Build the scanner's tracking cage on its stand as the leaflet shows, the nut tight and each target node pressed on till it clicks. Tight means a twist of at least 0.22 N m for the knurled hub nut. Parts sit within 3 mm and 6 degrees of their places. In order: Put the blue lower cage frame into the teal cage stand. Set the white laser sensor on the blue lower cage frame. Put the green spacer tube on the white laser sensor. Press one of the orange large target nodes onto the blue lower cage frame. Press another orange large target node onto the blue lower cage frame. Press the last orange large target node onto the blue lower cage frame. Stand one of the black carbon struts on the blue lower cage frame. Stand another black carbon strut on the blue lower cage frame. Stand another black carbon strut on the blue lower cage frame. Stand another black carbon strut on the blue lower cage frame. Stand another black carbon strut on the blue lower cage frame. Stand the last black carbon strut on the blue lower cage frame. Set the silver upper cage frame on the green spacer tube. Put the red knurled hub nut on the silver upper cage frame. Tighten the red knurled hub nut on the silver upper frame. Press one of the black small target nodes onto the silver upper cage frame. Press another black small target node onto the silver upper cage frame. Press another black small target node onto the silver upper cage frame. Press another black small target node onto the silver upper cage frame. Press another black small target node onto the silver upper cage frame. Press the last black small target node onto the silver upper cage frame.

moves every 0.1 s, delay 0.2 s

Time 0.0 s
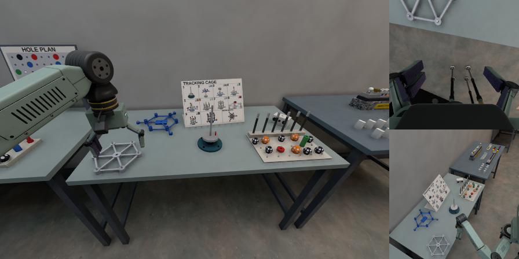C534 R441576338500600500597500525120e414545257

hold
R500497500
R500491500e500491500
R500482500e500482500
R500476500e500477500
R500474500e501476501
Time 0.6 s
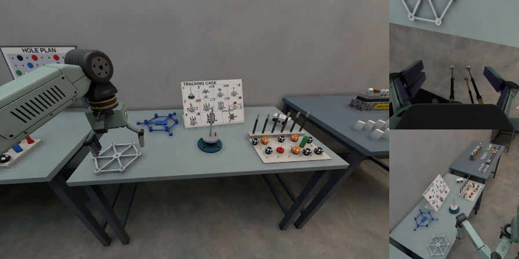C534 R441575338500600500597500525120e414546257

R500476500e501477501
R500479500e500480500
R500483500e499481500
R500490500e498485499
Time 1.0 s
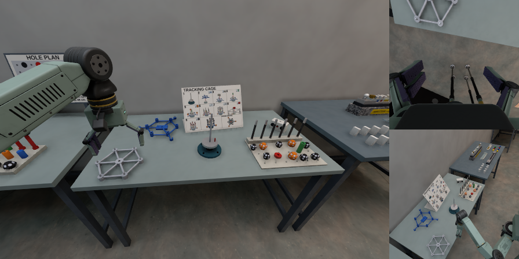C534 R441574338500600500597500525120e414545257

hold
R500500500
hold
hold
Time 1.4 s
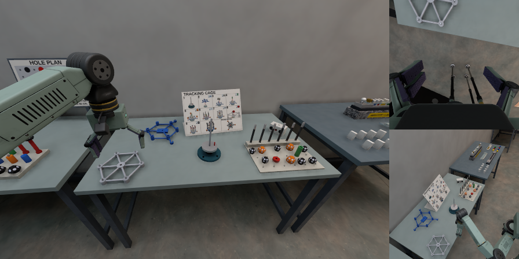C534 R441577338500600500597500525120e414545257

hold
B502499501
B507494503
B515488507
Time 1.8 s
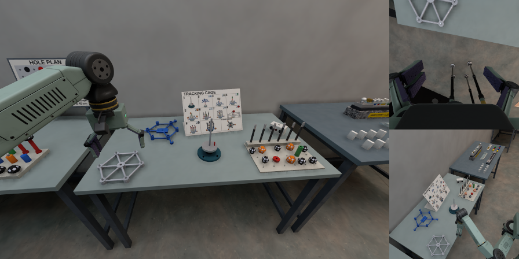C534 R441576338500600500597500525120e414545257

B523482510
B530476513
B537471516
B542467519
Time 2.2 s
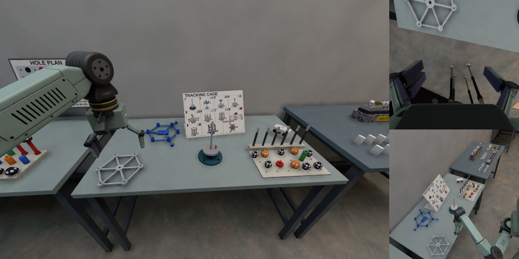C534 R441576338500600500597500525120e413545256

B546465521
B549462523
B552460523
B551460523
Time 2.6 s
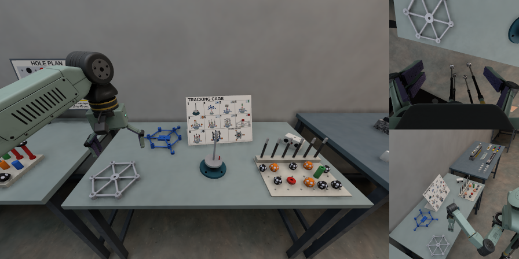C534 R441576338500600500597500525120e413545255

B552460523
B550462523
B547464521
B542468519
